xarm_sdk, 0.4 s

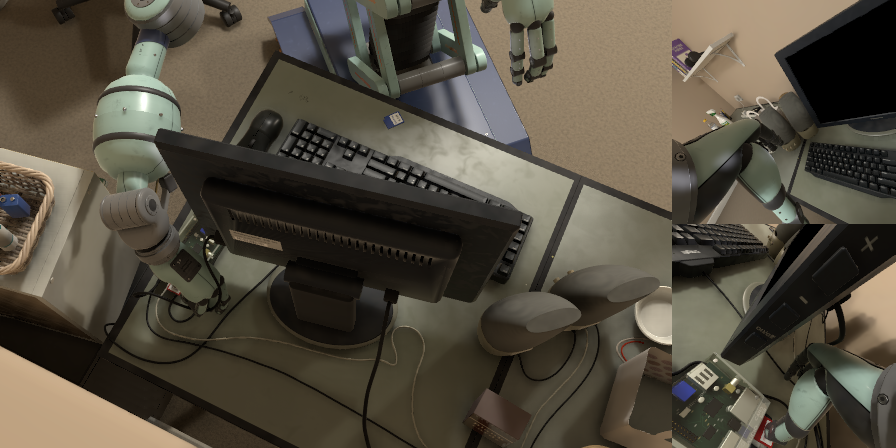R 608 -602 27, 6 -21 -98, 77 63 -9, 44, tips 15 7 124, 15 87 126, 6 44 74, -9 41 66. L 505 -92 329, 0 0 -100, -100 0 0, 96, tips 15 12 123, 21 -106 124, 4 -106 125, -13 -107 122. Camera 1006 -490 1240, -34 10 -94, 33 94 -2
right.set_servo_cartesian([607.6, -601.8, 27.1, -174.7, 11.3, 130.1])
right.set_gripper_position(385)
right.move_thumb(14.7, 6.7, 124.4)
right.move_index(14.9, 86.7, 125.5)
right.move_middle(6.2, 43.6, 74.3)
right.move_ring(-9.4, 40.7, 65.6)
left.set_servo_cartesian([505.4, -91.7, 329.0, -179.9, 0.1, -89.9])
left.set_gripper_position(850)
left.move_thumb(15.1, 12.0, 123.1)
left.move_index(21.1, -105.7, 124.2)
left.move_middle(4.0, -106.2, 125.3)
left.move_ring(-12.5, -106.9, 121.6)

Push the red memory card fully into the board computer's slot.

right.set_servo_cartesian([609.8, -599.4, 25.6, -174.7, 11.3, 130.1])
right.set_gripper_position(380)
right.move_thumb(14.6, 6.8, 124.4)
right.move_index(14.9, 86.9, 125.6)
right.move_middle(6.1, 43.5, 74.1)
right.move_ring(-9.7, 40.0, 66.3)
left.set_servo_cartesian([505.5, -91.6, 328.9, -179.9, 0.1, -89.9])
